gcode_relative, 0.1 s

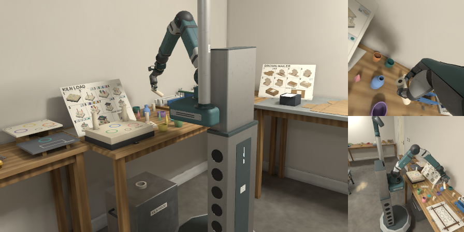R 638 -197 990, 0 0 -100, 94 -35 0, 11, tips 15 28 125, 15 63 125, 6 45 63. Base. Camera -828 1193 1326, 66 -71 -25, -74 -67 -3

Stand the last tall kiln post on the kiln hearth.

G91 G1 X0.5 Y0.0 Z-0.1 A0.0 B0.0 C0.0 S0.0
M100 (base) -17.9 -0.3 2.4
